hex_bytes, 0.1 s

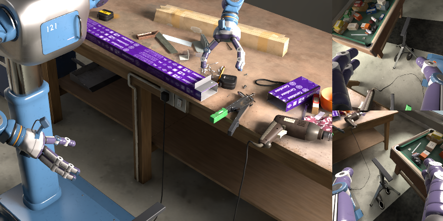R -248 982 1169, 83 55 11, 18 -8 -98, 126, tips 0 -75 146, 12 74 147, -12 74 147. L 195 932 1598, -18 66 -73, -89 20 40, 108, tips 0 63 146, 12 -62 147, -12 -62 147. Camera 1292, 1 57 82, 100 -1 0

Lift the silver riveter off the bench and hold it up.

80080080080080080000080080080080080080080080080075982D87E86374F7FA45E8007EF805800823804800823804
